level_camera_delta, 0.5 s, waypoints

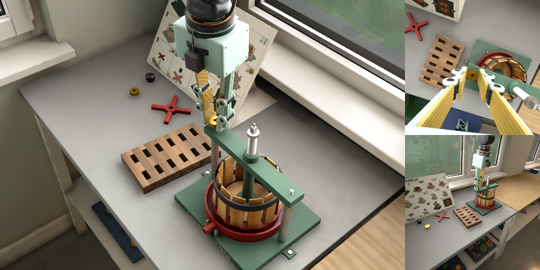R 22 680 739, 5 100 5, 77 0 -64, 28. Base. Camera 906, -1 71 71, 100 1 0

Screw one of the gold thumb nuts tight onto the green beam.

R500500500501584500490 B500499500
